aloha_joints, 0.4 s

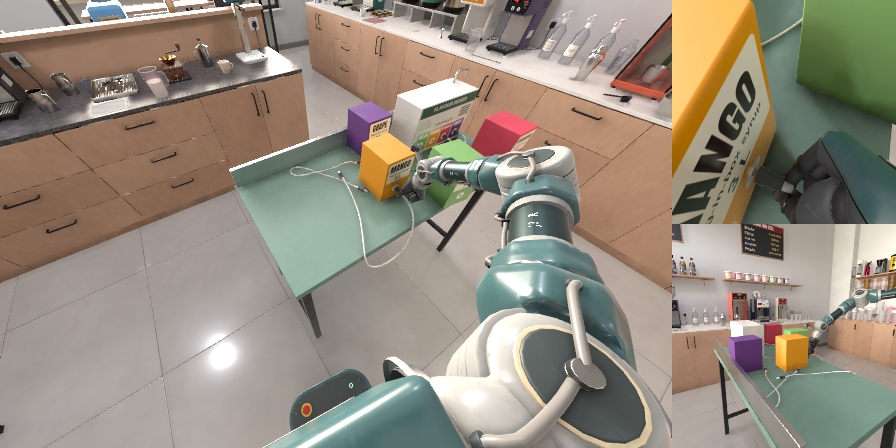R joints 80 59 -122 55 -73 32 -89, 599 -512 46, 37 51 -78, 11 -85 -51, 0, tips 10 52 119, 17 53 123, 6 45 63, -10 43 56, -22 42 51. Torso joints 831. Base. Camera 120 -39 685, 56 -24 -80, -40 -92 -1
[1.399, 1.035, -2.138, 0.956, -1.273, 0.559, -1.559, 0.00, 0.010, 0.052, 0.119, 0.017, 0.053, 0.123, 0.006, 0.045, 0.063, -0.010, 0.043, 0.056, -0.022, 0.042, 0.051, 0.831, 0.000, 0.000, 0.000]

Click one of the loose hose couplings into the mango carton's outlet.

[1.443, 1.001, -2.194, 0.996, -1.356, 0.539, -1.360, 0.00, 0.019, 0.075, 0.105, 0.023, 0.023, 0.105, 0.006, 0.045, 0.063, -0.010, 0.042, 0.056, -0.021, 0.041, 0.052, 0.832, 0.000, 0.000, 0.001]
